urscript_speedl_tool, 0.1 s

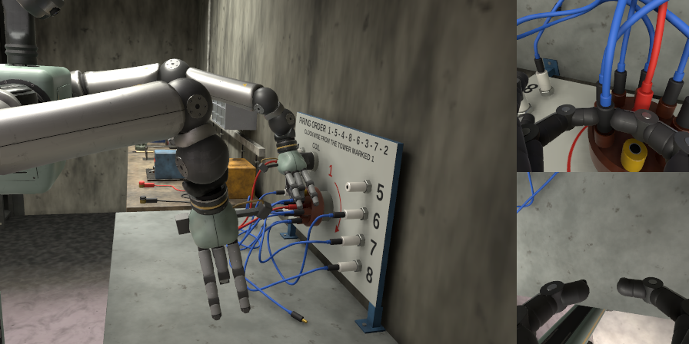R -46 344 707, 12 92 38, 25 35 -90, 24, tips 0 -21 129, 23 103 129, 0 20 131, -23 103 129. L 135 362 1173, 25 93 -25, -20 31 93, 7, tips 0 15 127, 23 -78 145, 0 -10 130, -23 -78 145. Base. Camera 602, 1 23 97, 100 -6 0

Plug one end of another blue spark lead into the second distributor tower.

speedl(in_tool([0.000, 0.000, 0.000, 0.00, 0.00, 0.00]), a=5) # right
rq_move(206) # right
set_thumb([0.000, 0.000, 0.000]) # right
set_index([0.000, 0.000, 0.000]) # right
set_middle([0.000, 0.000, 0.000]) # right
set_ring([0.000, 0.000, 0.000]) # right
speedl(in_tool([0.000, 0.000, 0.000, 0.00, 0.00, 0.00]), a=5) # left
rq_move(255) # left
set_thumb([0.000, 0.000, 0.000]) # left
set_index([0.000, 0.000, 0.000]) # left
set_middle([0.000, 0.000, 0.000]) # left
set_ring([0.000, 0.000, 0.000]) # left
set_base([0.000, 0.000, 0.00])
